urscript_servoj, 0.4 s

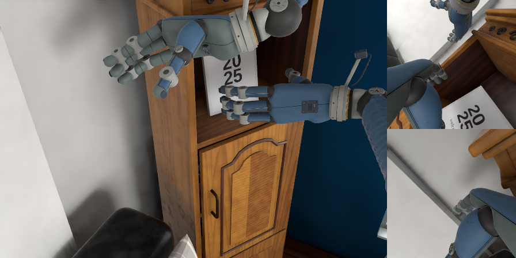R joints 146 24 28 111 44 53 20, 861 -267 320, 85 38 -36, 39 -92 -7, 154, tips 26 -17 196, 37 167 199, 7 168 200, -22 168 194. L joints 77 -8 82 106 -7 75 -6, 512 -434 146, 22 -96 -18, -97 -22 -2, 154, tips 27 40 183, 37 -189 183, 7 -190 184, -22 -191 179. Torso joints 323. Camera 932 431 677, -21 -78 -59, -96 28 -4
servoj([2.5560, 0.4225, 0.4882, 1.9379, 0.7707, 0.9208, 0.3558]) # right
rq_move(0) # right
set_thumb([0.026, -0.017, 0.196]) # right
set_index([0.037, 0.167, 0.199]) # right
set_middle([0.007, 0.168, 0.200]) # right
set_ring([-0.022, 0.168, 0.194]) # right
servoj([1.3469, -0.1347, 1.4267, 1.8524, -0.1241, 1.3166, -0.1120]) # left
rq_move(0) # left
set_thumb([0.027, 0.040, 0.183]) # left
set_index([0.037, -0.189, 0.183]) # left
set_middle([0.007, -0.190, 0.184]) # left
set_ring([-0.022, -0.191, 0.179]) # left
set_torso([0.323])

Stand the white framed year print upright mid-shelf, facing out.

servoj([2.5557, 0.4243, 0.4872, 1.9374, 0.7700, 0.9197, 0.3559]) # right
servoj([1.3579, -0.0322, 1.4067, 1.9972, -0.1425, 1.3521, -0.0984]) # left
set_thumb([0.026, 0.040, 0.182]) # left
set_middle([0.007, -0.189, 0.185]) # left
